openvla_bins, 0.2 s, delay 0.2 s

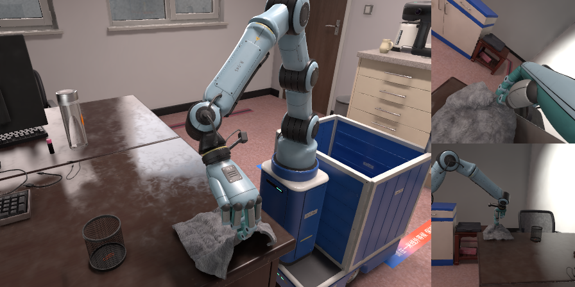R 63 194 663, 6 93 37, 51 29 -81, 0, tips 18 50 149, 28 62 149, 8 61 150, -12 51 67, -26 50 61. Camera 558, 0 -89 -45

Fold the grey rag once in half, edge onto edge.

127 128 131 104 135 114 0 128 128 128 128 128 128 128 128 128 128 128 128 128 128 128
